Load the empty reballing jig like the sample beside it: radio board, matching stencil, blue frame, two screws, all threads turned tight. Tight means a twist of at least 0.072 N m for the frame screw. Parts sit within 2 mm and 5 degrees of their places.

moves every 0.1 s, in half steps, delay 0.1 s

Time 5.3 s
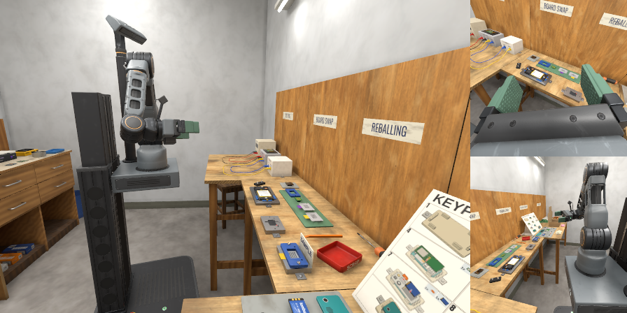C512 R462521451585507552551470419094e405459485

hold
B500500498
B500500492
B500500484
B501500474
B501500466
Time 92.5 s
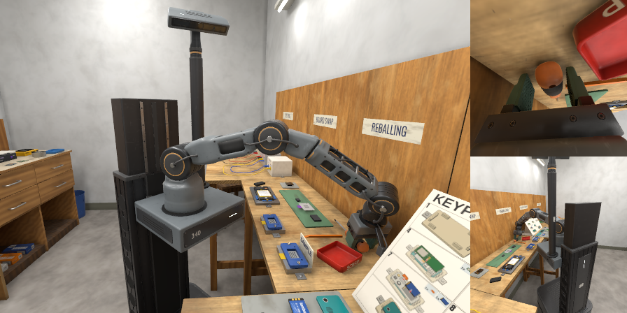C512 R598606409499593537400500497053e527519412

R492500497500504500500
hold
R500500500
hold
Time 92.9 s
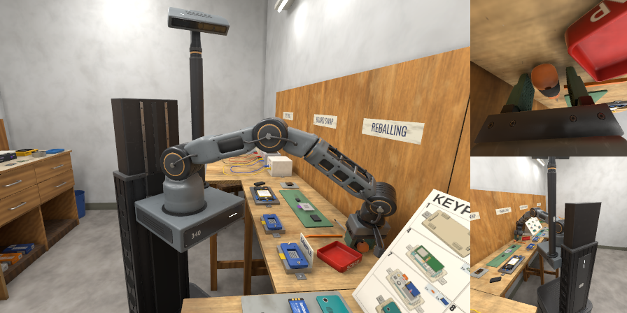C512 R597606408500593537400500498053e526518412

R500500500500500500491
hold
hold
hold
R500500500500500500491
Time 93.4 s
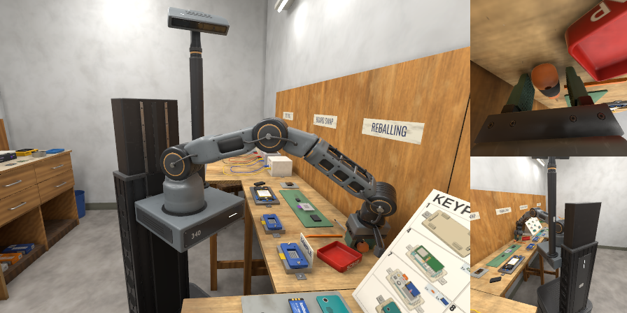C512 R597606408500593537400500498044e526518412

R500500500500500500491
R500500500500500500491
R500500500500500500491
hold
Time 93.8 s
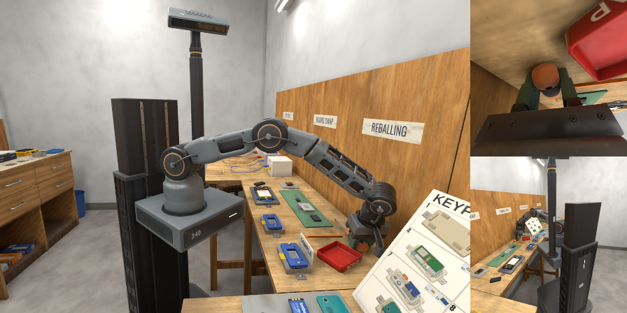C512 R597606408500593537400500498033e526518412

hold
R500500500500500500491
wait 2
R500486500
R498470499498500499500
R493444500496500499500
R483424503490500500500
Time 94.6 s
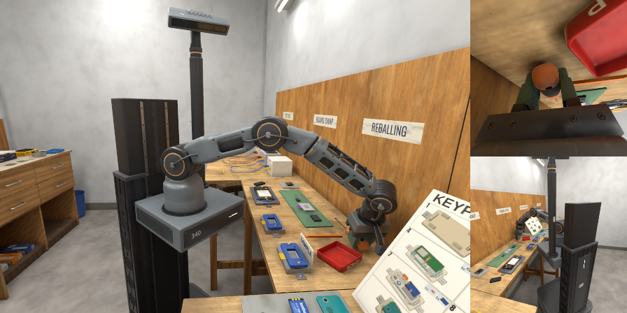C512 R597602408500593536400501498032e524513413

R464410509480500500500
R443402514468500499500
R428400517461498499500
R423402518457498501500
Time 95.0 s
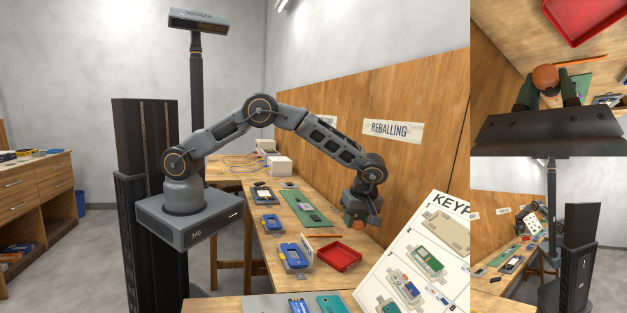C512 R588583410501598519400501498032e512491420

R421408517454500502500
R418412518451500499500
R417426519450500498500
R417440519448500500500
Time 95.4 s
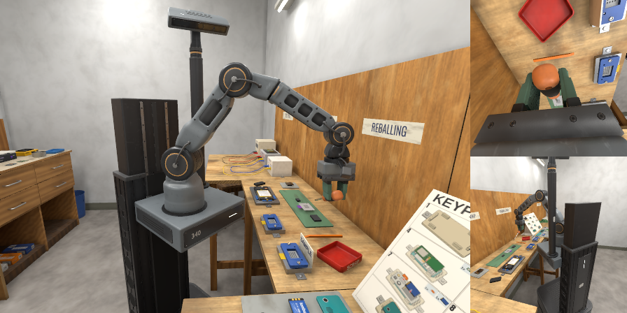C512 R572564414502599485400501497032e493475430

R418456518447500501500
R421464517447500501500
R421474517448500500500
R423482518448500500500
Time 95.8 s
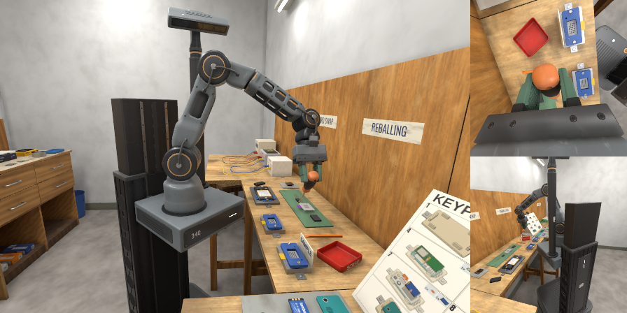C512 R555555417503587450400501496032e479469436

R424490517448500500500
R428494517448502500500
R434498517453502501500
R443500514460500501500
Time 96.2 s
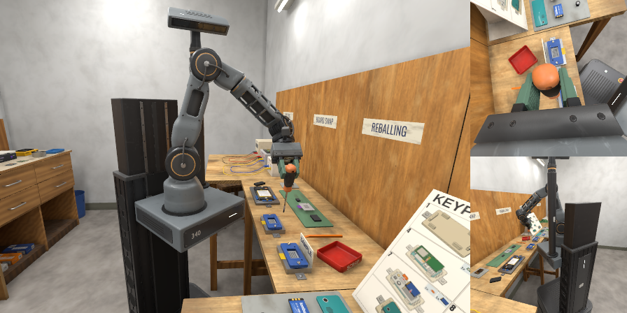C512 R540553421504563422400500496032e474468440

R460500508470500501500
R475498507483500500500
R488500503492500501500
R496500499497500500500
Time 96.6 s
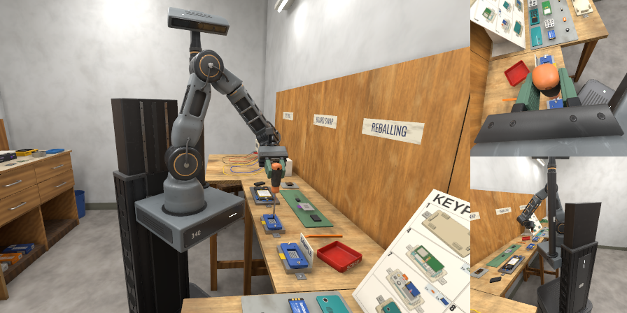C512 R532552423504547412400500495032e475468443

hold
hold
R506508502
R512518504
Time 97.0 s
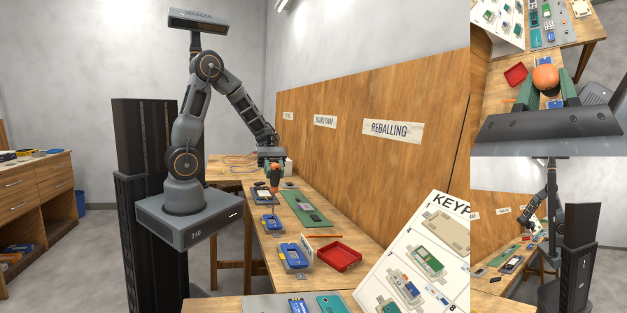C512 R532552422504547412400499495032e476469443

R515526503
R510526503
R504522501
R502518501
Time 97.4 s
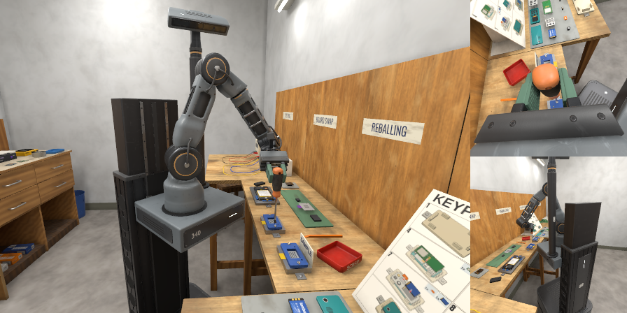C512 R534558423504547412400499495032e481470445

R500510500
hold
hold
R497506498502522501500
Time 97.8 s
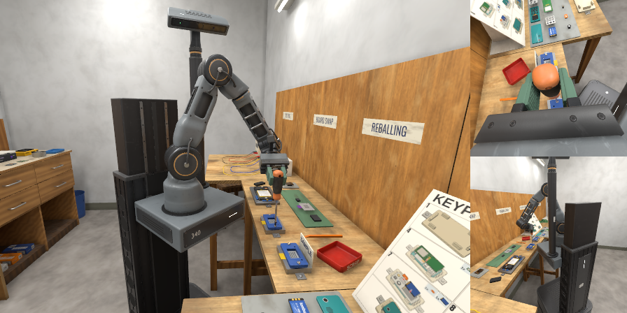C512 R535559423504546411400500495032e482471445

R494508498502544501500
R494508501502558501500
R492508501500564500500
R492508501500562500500
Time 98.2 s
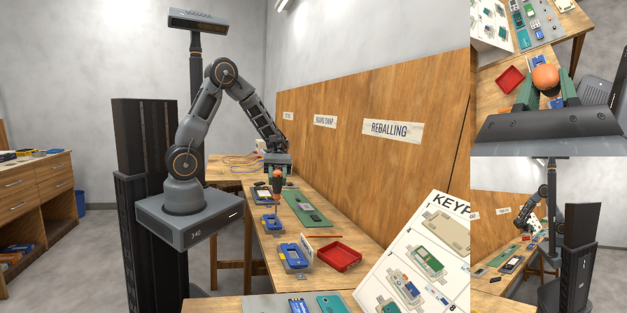C512 R533559423476546415404499526032e491475446

R494508501502554501500
R496506499500534500500
hold
hold
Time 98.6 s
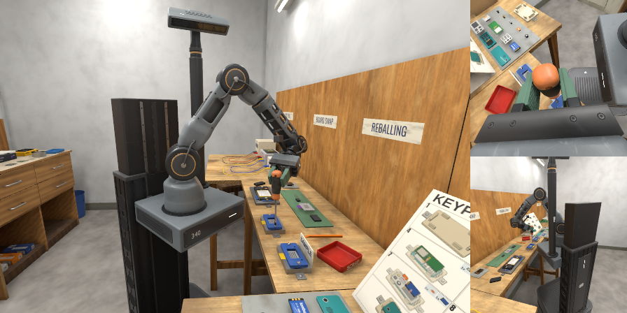C512 R533559424451546426416499555032e497478445

hold
R497506500500522500500
R494508501500544500500
R495508504502560501500
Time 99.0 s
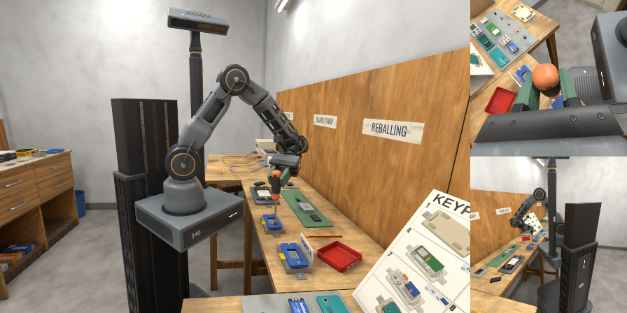C512 R532559424444546431422499562032e499479443

R495508504500566500500
R495508504500562500500
R495508504501554498500
R496508502498536499500
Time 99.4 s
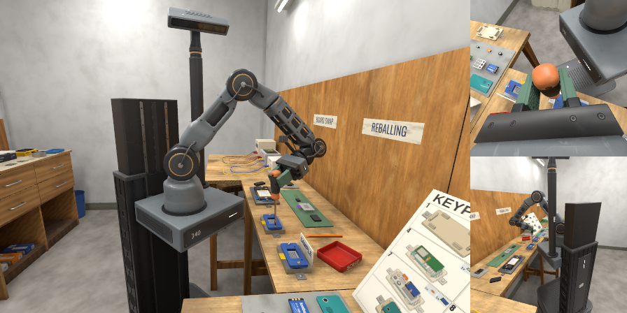C512 R531559425421546460455498589032e505483438

R499508502498516499500
hold
hold
R497508500498524499500
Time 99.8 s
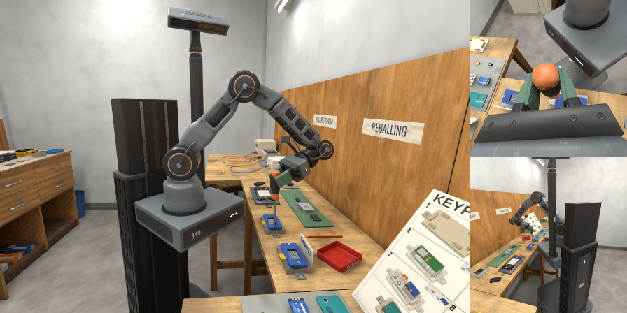C512 R531559425417546468464499593032e506484437

R498508503500544500500
R498508503501554498500
R499508504498552499500
R500508503498536499500
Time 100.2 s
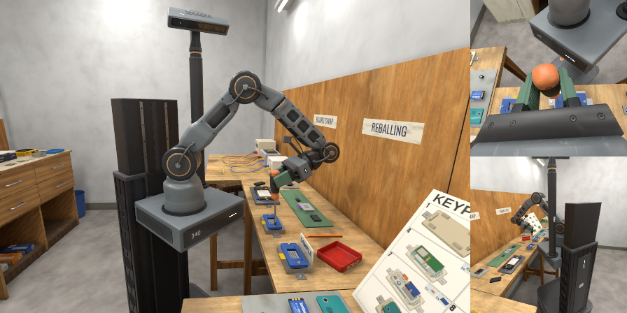C512 R531559426412546493491498600032e507485431

hold
hold
hold
R498504499
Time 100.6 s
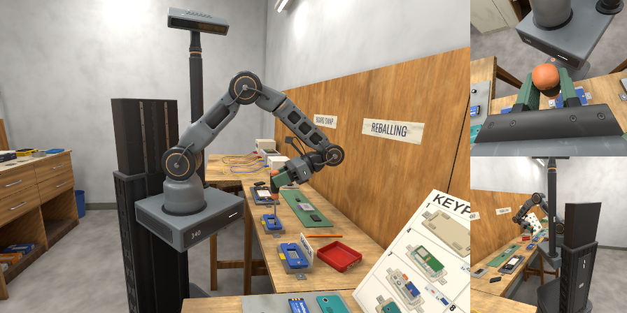C512 R531559427411546501501498600032e507485430

R498498499
R498488499498500499500
R498480499498494499500
R499474504498486499500
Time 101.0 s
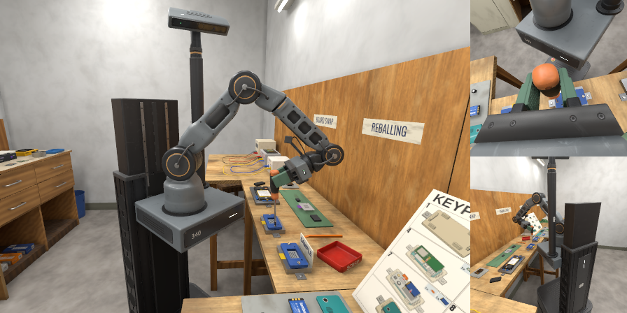C512 R531557426411547500499499600032e506484431

R497482510498474499500
R498490513498460499500
R498494513500446500500
R499496512500436500500
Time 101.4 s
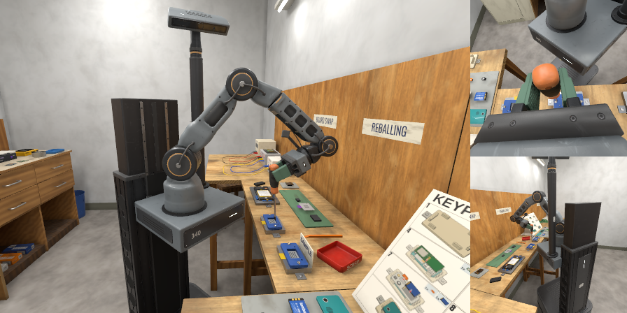C512 R530554429415547476472500596032e503482437

R501498513499428502500
R499498514500424500500
R501498516500420500500
R504498518500416500500
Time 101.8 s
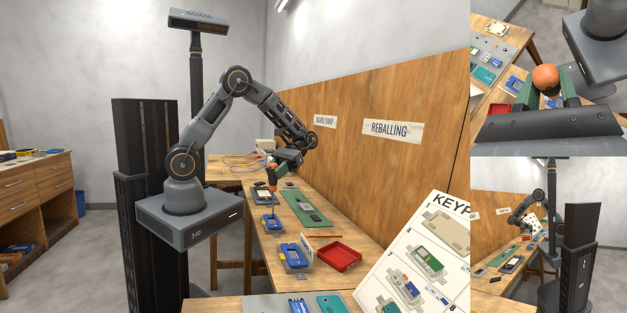C512 R530554432440547435426499567032e496478445

R506500519498416499500
R506502519500416500500
R505502521500418500500
R505502521500420500500
